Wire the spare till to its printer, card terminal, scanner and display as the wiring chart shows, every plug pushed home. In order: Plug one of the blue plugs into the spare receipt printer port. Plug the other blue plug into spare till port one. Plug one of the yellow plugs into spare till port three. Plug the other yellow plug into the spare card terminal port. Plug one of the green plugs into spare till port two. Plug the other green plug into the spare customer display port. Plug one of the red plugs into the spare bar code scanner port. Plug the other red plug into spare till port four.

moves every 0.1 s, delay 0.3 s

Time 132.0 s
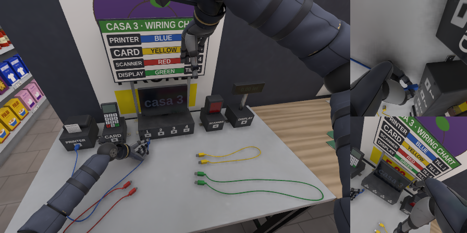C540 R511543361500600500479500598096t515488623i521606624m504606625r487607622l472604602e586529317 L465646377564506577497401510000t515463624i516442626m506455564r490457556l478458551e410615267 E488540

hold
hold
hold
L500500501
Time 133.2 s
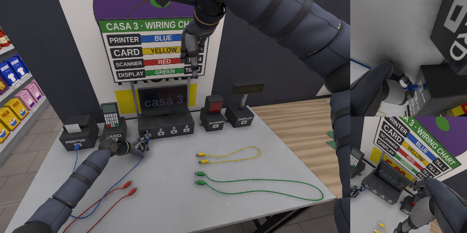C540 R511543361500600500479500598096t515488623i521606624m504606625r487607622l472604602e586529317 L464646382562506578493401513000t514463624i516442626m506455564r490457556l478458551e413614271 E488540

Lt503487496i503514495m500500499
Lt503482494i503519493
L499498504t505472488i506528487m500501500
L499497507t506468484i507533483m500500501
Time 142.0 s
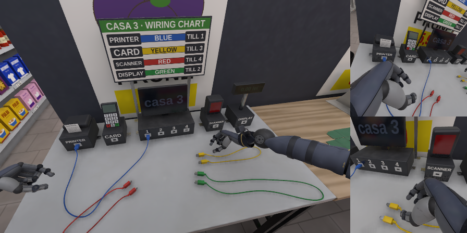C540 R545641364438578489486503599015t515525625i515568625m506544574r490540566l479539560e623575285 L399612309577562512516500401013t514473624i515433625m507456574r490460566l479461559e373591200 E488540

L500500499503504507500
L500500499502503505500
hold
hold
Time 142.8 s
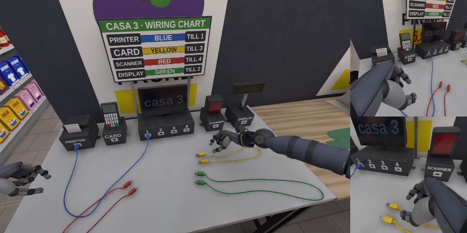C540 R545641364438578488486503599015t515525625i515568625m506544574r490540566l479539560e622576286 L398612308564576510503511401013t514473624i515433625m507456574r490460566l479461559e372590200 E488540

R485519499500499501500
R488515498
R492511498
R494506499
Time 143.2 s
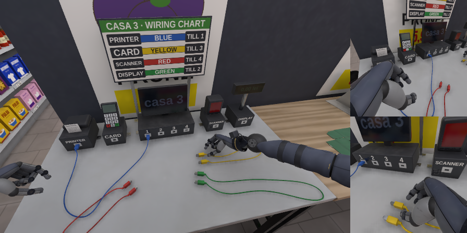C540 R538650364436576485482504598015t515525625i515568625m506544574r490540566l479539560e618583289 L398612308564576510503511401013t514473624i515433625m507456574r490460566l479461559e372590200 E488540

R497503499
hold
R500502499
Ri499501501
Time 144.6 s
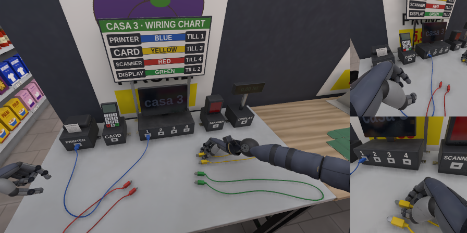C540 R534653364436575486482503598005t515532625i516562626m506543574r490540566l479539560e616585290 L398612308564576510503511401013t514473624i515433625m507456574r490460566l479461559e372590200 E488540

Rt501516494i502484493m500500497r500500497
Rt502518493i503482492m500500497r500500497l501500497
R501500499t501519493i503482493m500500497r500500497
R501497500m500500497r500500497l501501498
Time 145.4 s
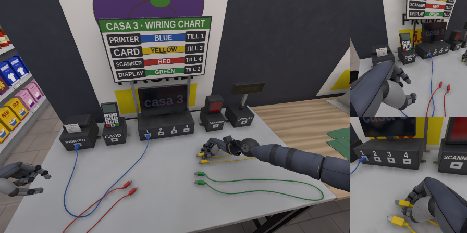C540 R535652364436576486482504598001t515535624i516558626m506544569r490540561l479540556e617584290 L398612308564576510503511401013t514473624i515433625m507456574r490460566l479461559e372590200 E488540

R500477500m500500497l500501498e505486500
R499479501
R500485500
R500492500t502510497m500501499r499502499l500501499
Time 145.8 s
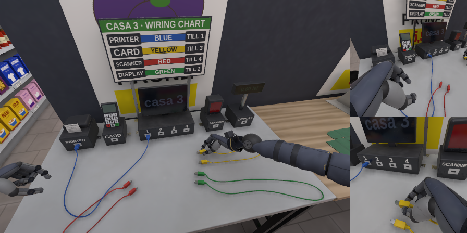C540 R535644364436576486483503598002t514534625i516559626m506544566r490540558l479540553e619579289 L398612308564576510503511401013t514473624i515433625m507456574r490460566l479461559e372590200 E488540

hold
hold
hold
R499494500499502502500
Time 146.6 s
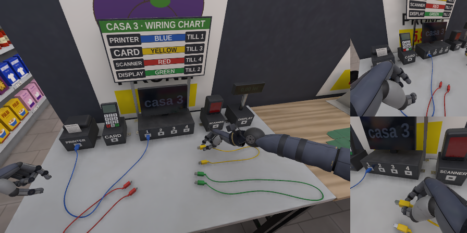C540 R534637364434574486485504599002t515535625i516559626m506545564r490542557l478542551e620576288 L398613308564576510503511401013t514473624i515433625m507456574r490460566l479461559e372590200 E488540

R493495501493511514500
R492497501492510514500
R491497502492510513500
R490499502491510513500
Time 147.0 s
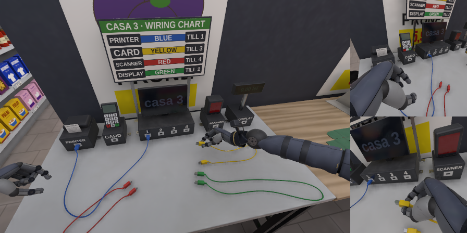C540 R532633364420560492499512599002t515535625i516559626m506545564r490542557l478542551e621577287 L398613308564576510503511401013t514473624i515433625m507456574r490460566l479461559e372590200 E488540

R489500502490509513500
R489501503489508513500
R489502503488508512500
R489503503488508511500
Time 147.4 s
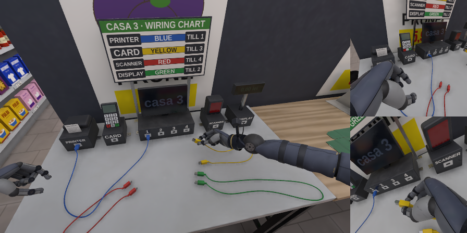C540 R527631365409541498510526596002t515535625i516559626m506545564r490542557l478542551e620580287 L398613308564576510503511401013t514473624i515433625m507456574r490460566l479461559e372590200 E488540

R488503504488508511500
R488504504486508511500
R488505504486507510500
R489505504486507509500
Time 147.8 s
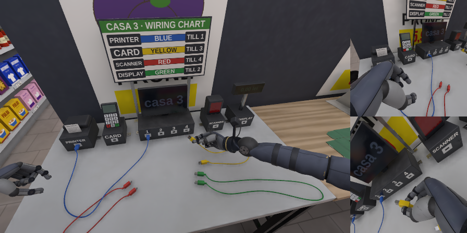C540 R522631367403524504515545588002t515535625i516559626m506545564r490542557l478542551e617585288 L398613308564576510503511401013t514473624i515433625m507456574r490460566l479461559e372590200 E488540

R489505504485507509500
R489505504485507508500
R489506505485507508500
R490507505484507507500
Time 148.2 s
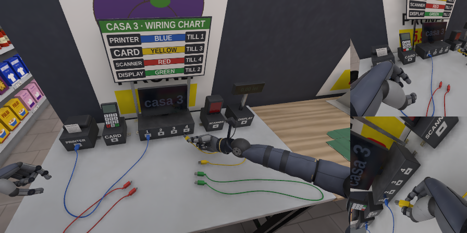C540 R516633369401510512515565574002t515535625i516559626m506545564r490542557l478542551e613591290 L398613308564576510503511401013t514473624i515433625m507456574r490460566l479461559e372590200 E488540

R490506505484507507500e491505507
R490506505484507506500
R491506505484507506500
R492506505484507506500
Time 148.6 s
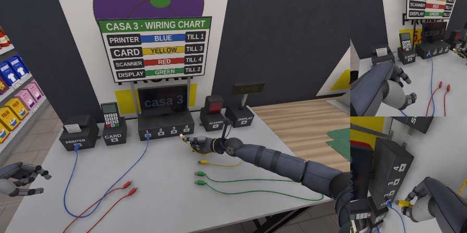C540 R512635371402502521513583554002t515535625i516559626m506545564r490542557l478542551e608595292 L398613308564576510503511401013t514473624i515433625m507456574r490460566l479461559e372590200 E488540

R492507505484507505500
R492506505484508505500
R493507505484508505500
R493507505484508505500
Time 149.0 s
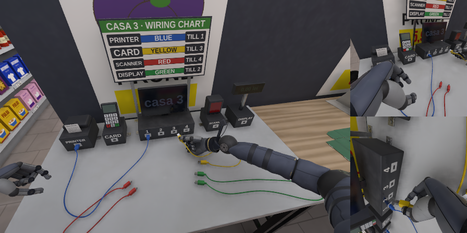C540 R508638374405499531509595531002t515535625i516559626m506545564r490542557l478542551e604597295 L398612308564576510503511401013t514473624i515433625m507456574r490460566l479461559e372590200 E488540

R494506506484508504500
R495506506486507503500
R497506506489506503500
R496508507493503502500
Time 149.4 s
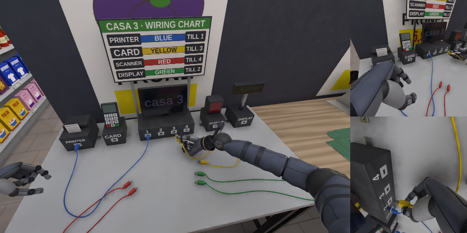C540 R505641377410501543504600506002t515535625i516559626m506545564r490542557l478542551e599599298 L398612308564576510503511401013t514473624i515433625m507456574r490460566l479461559e372590200 E488540

R497510510
R498507507
hold
hold
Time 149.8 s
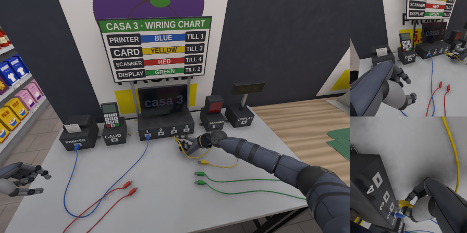C540 R503645381413504549500600491002t515535625i516559626m506545564r490542557l478542551e594601300 L398612308564576510503511401013t514473624i515433625m507456574r490460566l479461559e372590200 E488540

R500500499500501500500
hold
hold
R499501506500501501500
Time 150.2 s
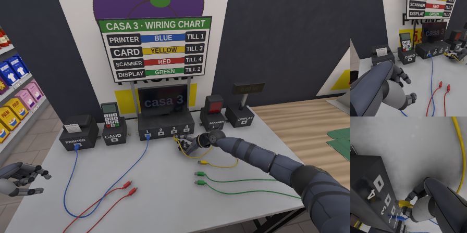C540 R503646382413505549500600491002t515535625i516559626m506545564r490542557l478542551e594601300 L398612308564576510503511401013t514473624i515433625m507456574r490460566l479461559e372590200 E488540

R498501510500502502500
R498501510499503501500
R499500508499502501500
R499500504500501501500
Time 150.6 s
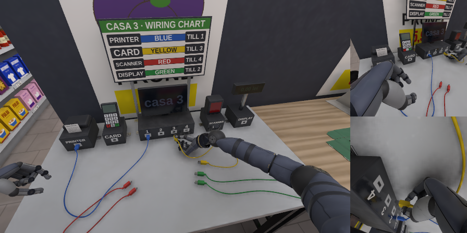C540 R503646383413504550499600491002t515535625i516559626m506545564r490542557l478542551e593601301 L398612308564576510503511401013t514473624i515433625m507456574r490460566l479461559e372590200 E488540

hold
hold
hold
hold
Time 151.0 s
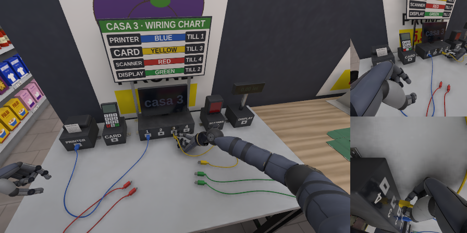C540 R502646386415503552497599490002t515535625i516559626m506545564r490542557l478542551e591602302 L398612308564576510503511401013t514473624i515433625m507456574r490460566l479461559e372590200 E488540

R500499500
R500499501
R499499502
R499500503
R499500504
R499500503
hold
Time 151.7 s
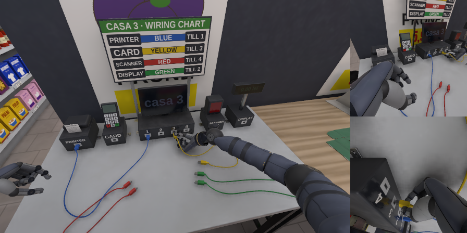C540 R502646387415503552497600490002t515535625i516559626m506545564r490542557l478542551e590602302 L398612308564576510503511401013t514473624i515433625m507456574r490460566l479461559e372590200 E488540

R500500501
hold
hold
R499499504t501511496i502488496
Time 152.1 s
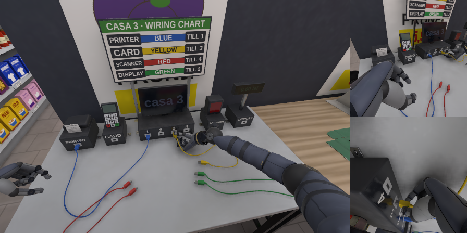C540 R502646388415503552497600490002t515535625i516559626m506545564r490542557l478542551e589602303 L398612308564576510503511401013t514473624i515433625m507456574r490460566l479461559e372590200 E488540

R498498508t502517494i503482494
R498497510t503522492i504477491
R498497510t504524490i505474488m500500499
R498496509t505526489i505471486
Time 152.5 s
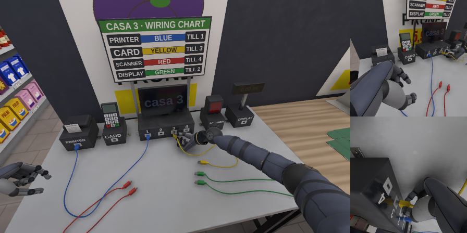C540 R501646388415503552497599490002t514535624i516559626m506545564r490542557l478542551e589602303 L398612308564576510503511401013t514473624i515433625m507456574r490460566l479461559e372590200 E488540

Rt506527488i504469485r500501499
hold
Ri506470486
Rt508530485i507466482
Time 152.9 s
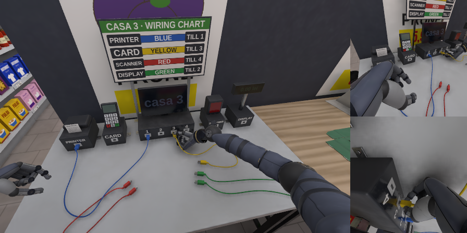C540 R501646391415504552498599490000t511538624i515560626m506545563r490542557l478542551e587602304 L398612308564576510503511401013t514473624i515433625m507456574r490460566l479461559e372590200 E488540

R498496507t508533483i508463479
R498495509t508534483i508462479
R498494510
R498493511
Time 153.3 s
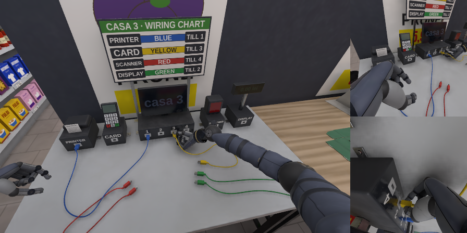C540 R501646391415504552498599489000t511538623i515560626m506545563r490543556l478542551e587602305 L398612308564576510503511401013t514473624i515433625m507456574r490460566l479461559e372590200 E488540

hold
hold
hold
Rt509533483i508460478
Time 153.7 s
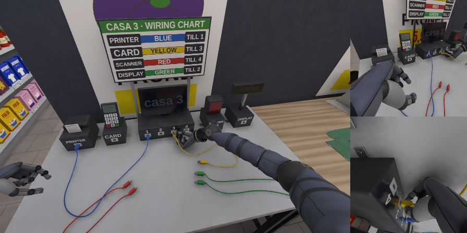C540 R501646392415504552498599489000t510539623i515561626m506545563r490543556l478542551e586602305 L398612308564576510503511401013t514473624i515433625m507456574r490460566l479461559e372590201 E488540

R498496506
R499498503
R500501500
R500502499
R500501498
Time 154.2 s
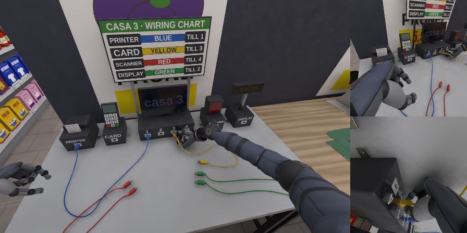C540 R501646392415504552498599489000t511540623i516561626m506545563r490543556l478542551e586602305 L398612308564576510503511401013t514473624i515433625m507456574r490460566l479461559e372590200 E488540

hold
R501501499t507531484i507463480l500500499
Rt506526488i505468485m500500499
R501500499t507530486i506465482
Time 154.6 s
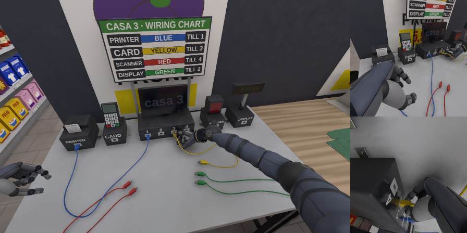C540 R501646391415503552497599490000t512539623i516561626m506545563r490543556l478542551e587602304 L398612308564576510503511401013t514473624i515433625m507456574r490460566l479461559e372590200 E488540

Rt507531485i507464481
Rt505522491i504473488m500500502r500499502l501499501
Rt504503498i501493496m500499507r500499504l501499503 L501499500
Rt503489500i499507499m500500507r500497507l501498507
R500500499t503488500i499509499m500499509r500498508l500499505
Rt502488501i498510500 L500500499
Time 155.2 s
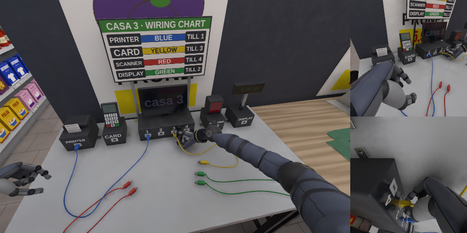C540 R501646391415503552497599490000t512537624i516560626m507544565r490542558l478541552e587602304 L398612308564576510503511401013t514473624i515433625m507456574r490460566l479461559e372590200 E488540

Rt500494501i499505501r500500502l500500502
Rt500499500m500500502r500500501
R501501499t500501500i500502500r500500501
R505501499i500502500l501500501
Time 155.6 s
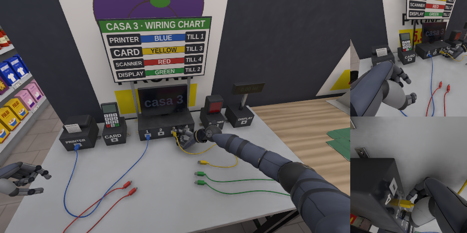C540 R501646391415503552497600491016t515524624i515568625m507543573r490540565l478540557e587602304 L398612308564576510503511401013t514473624i515433625m507456574r490460566l479461559e372590200 E488540

R510501499l501500501
R516501499
R519499498l500500501
R515490494503498499500
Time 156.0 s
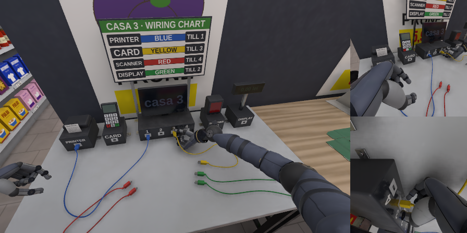C540 R503646391415503552497600490016t515525624i515568625m507543575r490540566l479539559e589602303 L398612308564576510503511401013t514473624i515433625m507456574r490460566l479461559e372590200 E488540

R509480491506495498500
R507477490510492497500i500499500
R509480489513490496500
R511484489515489495500
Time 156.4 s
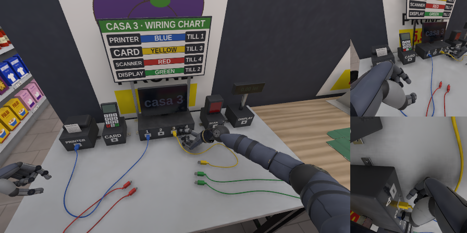C540 R509642388413502550499600495017t515525624i515570626m507544575r490540566l478539559e595599300 L398612307564576510503511401013t514473624i515433625m507456574r490460566l479461559e372590200 E488540

R512485488515490494500i500499500
R513487487515490494500
R514488487515490494500
R515489487514491493500
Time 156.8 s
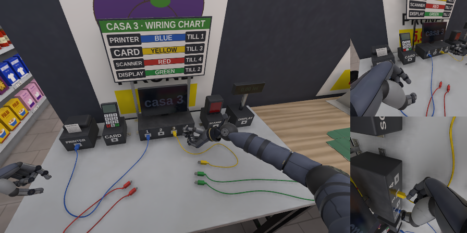C540 R513635383407500538506599514016t515525624i515569626m507544575r490540566l478539560e601597298 L398612308564576510503511401013t514473624i515433625m507456574r490460566l479461559e372590200 E488540

R516491486514491493500
R517492486515491493500
R517494485515492492500
R516494485515492491500
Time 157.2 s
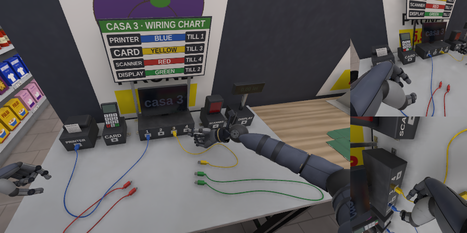C540 R520629376403504523513591539016t515525624i515569626m507544575r490540566l478539560e611592291 L398612308564576510503511401013t514473624i515433625m507456574r490460566l479461559e372590200 E488540

R516496485514492491500
R516497486513492490500
R516498486513493490500
R516499486513493490500
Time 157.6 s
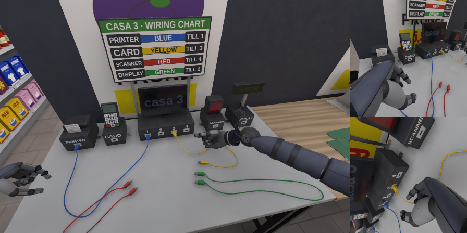C540 R528627369402514512518577561016t515525624i515569626m507544575r490540566l478539560e618587285 L398612308564576510503511401013t514473624i515433625m507456574r490460566l479461559e372590200 E488540

R516500486513492489500
R515500487513493488500
R513502488512493488500
R512503488512493488500
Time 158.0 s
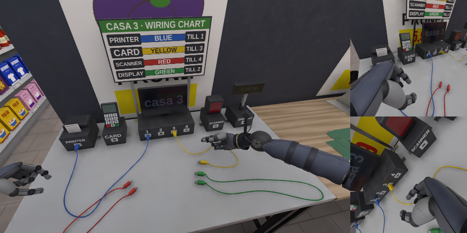C540 R535627362404528505522560577016t515525624i515569626m507544575r490540566l478539560e624580279 L398612308564576510503511401013t514473624i515433625m507456574r490460566l479461559e372590200 E488540

R512503489512493487500
R510504489511493487500
R509505490511493487500
R508506491510494486500
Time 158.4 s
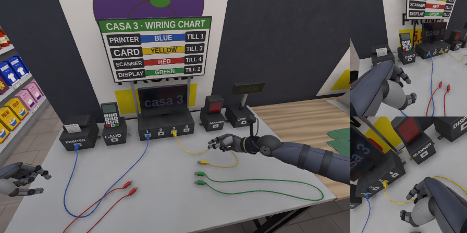C540 R541629357411546502523540589016t515525624i515569626m507544575r490540566l478539560e628574275 L398612308564576510503511401013t514473624i515433625m507456574r490460566l479461559e372590200 E488540

R506506492510494486500
R505507493510493486500
R503507494509494486500
R502508496507495487500
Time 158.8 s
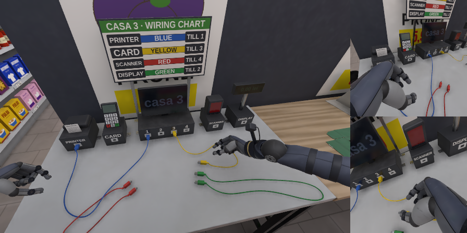C540 R544632353421561503521523595016t515525624i515569626m507544575r490540566l478539560e629572273 L398612308564576510503511401013t514473624i515433625m507456574r490460566l479461559e372590200 E488540

R501508497506495489500
R500510497504497493500
R499513498
R499509499
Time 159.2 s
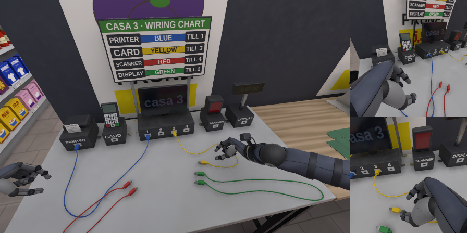C540 R546636351436577505514505599016t515525624i515569626m507544575r490540566l478539560e629573272 L398612308564576510503511401013t514473624i515433625m507456574r490460566l479461559e372590200 E488540

R499503499500500500500
hold
hold
R495507502500498501500
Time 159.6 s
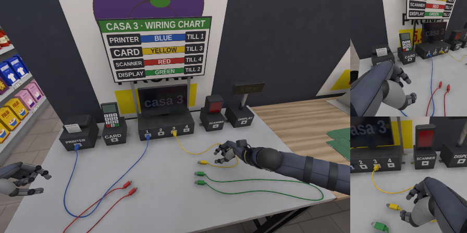C540 R546640350438578505513504599016t515525624i515569626m507544575r490540566l478539560e629575272 L398612308564576510503511401013t514473624i515433625m507456574r490460566l479461559e372590200 E488540

R490516504500496503500
R486521505500496503500 L500500501
R484522504500497503500
R484519503
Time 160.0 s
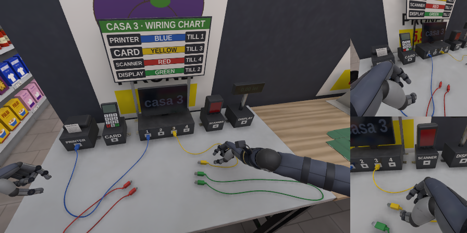C540 R544643351436577504510504599016t515525624i515569626m507544575r490540566l478539560e627578273 L398612308564576510503511401013t514473624i515433625m507456574r490460566l479461559e372590200 E488540

R487515502501500500500
R491510501
R495506500
R498503500
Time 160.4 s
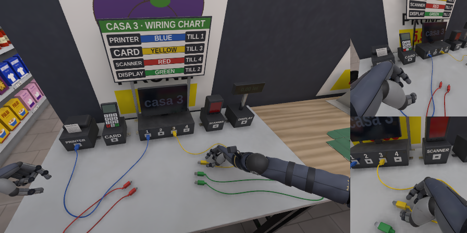C540 R537652352434575502507503600016t515525624i515569626m507544575r490540566l478539560e623588276 L398612308564576510503511401013t514473624i515433625m507456574r490460566l479461559e372590200 E488540

hold
hold
Rt500505500i500494500
hold
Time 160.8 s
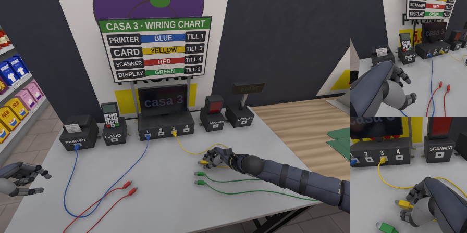C540 R536653353435576503507503600016t515525624i515568626m507544575r490540566l478539560e621590276 L398612308564576510503511401013t514473624i515433625m507456574r490460566l479461559e372590200 E488540

Rt500505500i500494500
Rt500504500i501493500
Rt500504500i501494500
Rt500504500i501493500
Rt499500500
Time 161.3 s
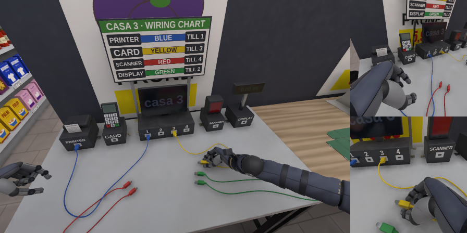C540 R536653352435576503507503600008t515530624i516563626m507544575r490540566l478539560e622590276 L398612308564576510503511401013t514473624i515433625m507456574r490460566l479461559e372590200 E488540

Rt500506498i501492497m500500499r500500499l500500499
Rt501513495i502486494m500500497r500500497l500500497
Ri501489495l501500497
R500498500t501508498i501494498m500500497r500500497
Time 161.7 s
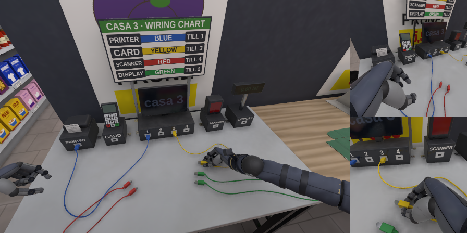C540 R536653352435576503507503600004t515531625i516558627m507544575r490540566l478539560e622590276 L398612308564576510503511401013t514473624i515433625m507456574r490460566l479461559e372590200 E488540

R500494500m500500497r500500497l501501498
R500488500i501493498m500500497l501501498e503491503
R500483500m500500497r500500497l500500498e505487503
R500480500m500500497r500500497l500500498
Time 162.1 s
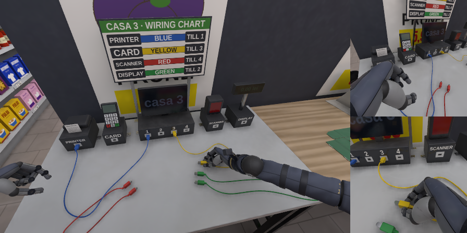C540 R536653352435576502507503600003t515533624i516557626m507544571r490540563l479539556e622589276 L398612308564576510503511401013t514473624i515433625m507456574r490460566l479461559e372590200 E488540

R500478500
R501479500m500500497r500501498l500501498
R500482500
R500488500
